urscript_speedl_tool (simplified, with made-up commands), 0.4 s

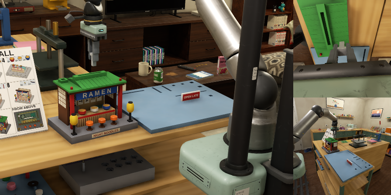R -171 464 1630, 1 100 0, -56 0 83, 19. Base. Camera 701, 1 35 94, 100 -4 0

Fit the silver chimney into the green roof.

speedl(in_tool([0.242, -0.020, -0.012, -0.01, 0.01, -0.01]), a=5)
rq_move(254)
set_base([0.000, 0.000, 0.000])
